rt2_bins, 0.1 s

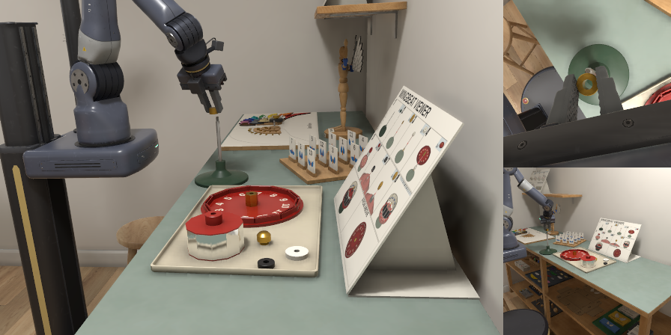R 379 -19 206, 16 47 -87, 95 -32 0, 23. Base. Camera 627 -1249 398, -12 95 -28, 99 11 -5

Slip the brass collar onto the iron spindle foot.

0 129 130 127 128 128 128 255 128 128 128
